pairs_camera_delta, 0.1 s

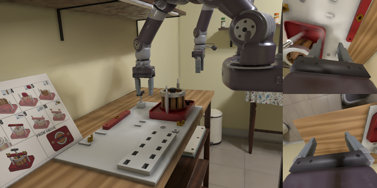R 361 -151 1348, 5 97 24, -42 24 -88, 94. L 16 -8 1032, 6 97 25, -91 -5 40, 53. Base. Camera 1222, -5 -97 -24

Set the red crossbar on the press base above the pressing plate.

R: position x=+0 y=+0 z=+0 | L: position x=-45 y=+32 z=-7 rotation rx=-0.1 ry=-0.5 rz=+0.3 | base forward=+0 left=+0 turn_left=+0.0
